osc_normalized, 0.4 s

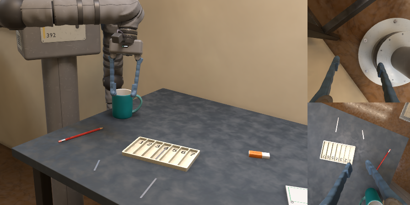R 563 57 1020, 23 -17 -96, -54 -84 2, 45. L 63 254 284, 12 0 -99, -32 -95 -4, 124. Camera 1563 -380 1393, -82 45 -35, 47 88 3

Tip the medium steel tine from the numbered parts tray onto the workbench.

[0.156, 0.151, -0.352, -0.036, -0.151, -0.340, 0.27, 0.000, 0.000, 0.000, 0.000, 0.000, 0.000, -1.00]
